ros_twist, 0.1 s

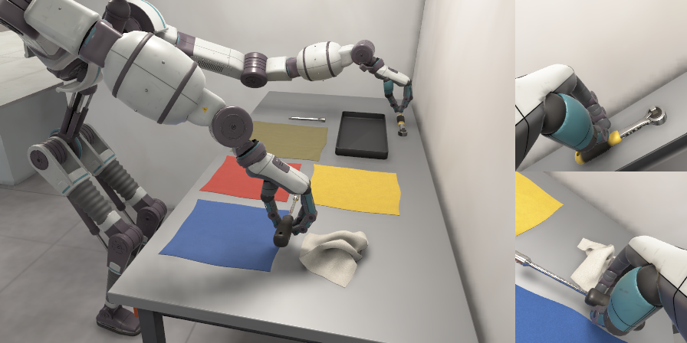R 810 -482 924, 0 1 -100, 100 5 0, 20, tips 22 40 152, 29 79 154, 6 82 155. L 1056 398 938, 18 -1 -98, -98 -1 -18, 0, tips 21 -53 152, 30 -67 154, 6 -64 154. Base. Camera 967 -1256 1435, -25 86 -44, 96 28 0

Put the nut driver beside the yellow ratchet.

right_twist: {linear: {x: 0.000, y: 0.000, z: 0.000}, angular: {x: 0.00, y: 0.00, z: 0.00}}
right_gripper: {position: 0.006}
right_thumb: {thumb_x: 0.000, thumb_y: 0.000, thumb_z: 0.000}
right_index: {index_x: 0.000, index_y: 0.000, index_z: 0.000}
right_middle: {middle_x: 0.000, middle_y: 0.000, middle_z: 0.000}
left_twist: {linear: {x: 0.005, y: -0.002, z: -0.004}, angular: {x: 0.00, y: 0.00, z: 0.00}}
left_gripper: {position: 0.000}
left_thumb: {thumb_x: -0.012, thumb_y: 0.029, thumb_z: 0.014}
left_index: {index_x: 0.002, index_y: -0.028, index_z: 0.014}
left_middle: {middle_x: 0.000, middle_y: -0.014, middle_z: 0.001}
cmd_vel: {linear: {x: 0.000, y: 0.000}, angular: {z: 0.00}}
